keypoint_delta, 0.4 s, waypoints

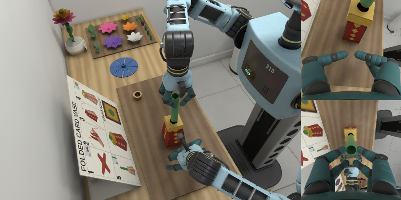R 44 581 455, 0 100 0, 97 0 23, 23, tips 19 -19 131, 19 20 131, -19 13 129, -19 -12 129. L 68 765 361, -15 79 60, 89 -16 43, 12, tips 19 14 109, 19 -14 109, -19 -77 126, -19 47 131. Base. Camera 882, -6 78 62, 100 7 0

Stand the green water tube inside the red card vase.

R498512504515500503486500496t500506498i500493498m500500500r500501500 L500500500504499501496500497t500500500i500499499m500501500r500500500 B500500500
